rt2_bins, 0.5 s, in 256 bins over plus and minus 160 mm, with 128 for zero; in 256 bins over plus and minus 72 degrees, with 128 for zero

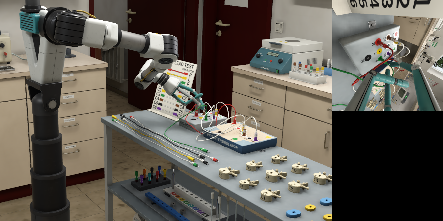R 717 -127 97, 59 -56 -59, 38 -45 81, 40, tips 0 53 154, 12 7 200, -11 7 199. Base. Camera -838 -1829 763, 60 75 -28, 79 -62 2

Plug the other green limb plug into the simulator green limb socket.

0 89 133 170 134 149 159 196 128 128 128 128 128 128 128 128 128 128 128 128
